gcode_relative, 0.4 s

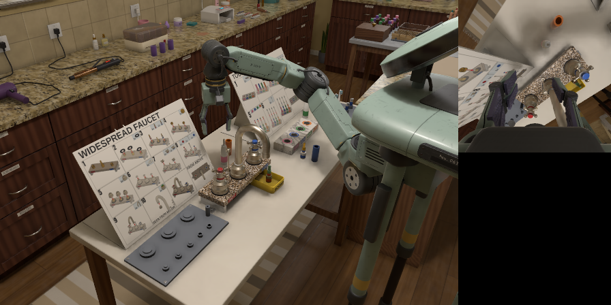R 667 216 1053, 0 0 -100, -51 -86 0, 66. Base. Camera -210 918 1664, 64 -55 -54, -65 -76 0

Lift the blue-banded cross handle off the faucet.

G91 G1 X-51.7 Y-76.6 Z-7.2
